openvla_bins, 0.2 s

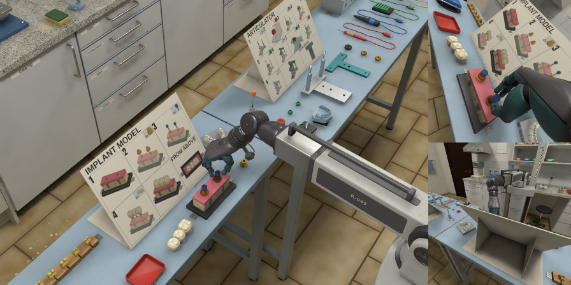R 12 93 1657, 2 71 71, -100 0 3, 23, tips 15 29 122, 24 67 123, 6 66 123, -9 31 78, -18 32 69. Base. Camera 2227, -1 -70 -71

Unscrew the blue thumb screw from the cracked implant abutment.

128 128 128 128 188 188 63 128 128 128 128 128 128 128 128 128 128 128 128 128 128 128 128 128 128
